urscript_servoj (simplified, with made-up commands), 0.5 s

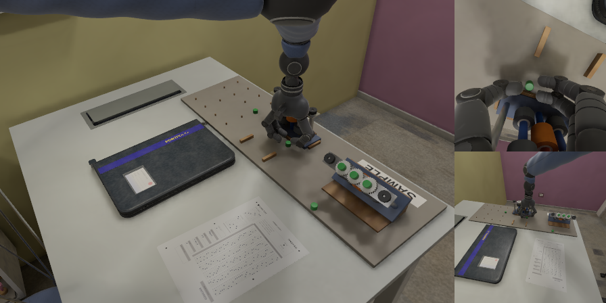R joints 77 78 -106 87 -61 -1 31, 597 -744 35, 1 2 -100, 37 93 2, 23, tips 0 -24 158, 15 22 160, -15 22 160. Torso joints 792. Base. Camera -230 -836 705, 72 25 -65, 27 -96 -7
servoj([1.3466, 1.3583, -1.8455, 1.5243, -1.0641, -0.0105, 0.5449])
rq_move(217)
set_thumb([0.000, -0.024, 0.158])
set_index([0.015, 0.022, 0.160])
set_middle([-0.015, 0.022, 0.160])
set_torso([0.792])
set_base([0.000, 0.000, 0.0000])

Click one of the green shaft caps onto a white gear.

servoj([1.3163, 1.3423, -1.8507, 1.5037, -1.0286, -0.0080, 0.5508])
rq_move(221)
set_thumb([0.000, -0.022, 0.158])
set_index([0.015, 0.021, 0.160])
set_middle([-0.015, 0.021, 0.160])
set_base([0.000, 0.000, 0.0001])
